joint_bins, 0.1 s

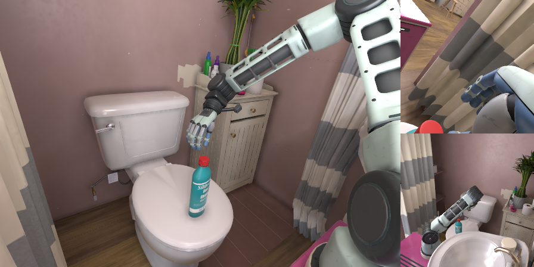R joints 50 47 54 111 10 62 -118, 738 -50 291, -14 20 -97, -39 89 24, 41, tips 13 16 104, 18 69 106, 3 72 106, -11 63 103, -24 65 93. Camera 283 314 603, 72 -55 -43, -57 -81 9

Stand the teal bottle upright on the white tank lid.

116 124 125 127 116 136 131 255 128 124 128 128 131 127 128 130 128 128 133 128 129 131 127
